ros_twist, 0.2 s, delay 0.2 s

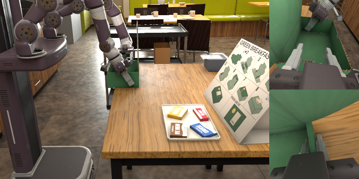R 510 -117 29, 50 -4 -86, 0 -100 5, 15. L 473 91 79, 1 -96 -29, -100 1 -8, 57. Base. Camera 558 -1409 520, -2 92 -38, 100 2 -2

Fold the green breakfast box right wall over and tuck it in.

right_twist: {linear: {x: 0.000, y: -0.001, z: 0.054}, angular: {x: -0.01, y: -0.01, z: 0.00}}
right_gripper: {position: 0.034}
left_twist: {linear: {x: 0.002, y: 0.001, z: -0.001}, angular: {x: 0.00, y: 0.00, z: 0.00}}
left_gripper: {position: 0.059}
cmd_vel: {linear: {x: 0.000, y: 0.000}, angular: {z: 0.00}}
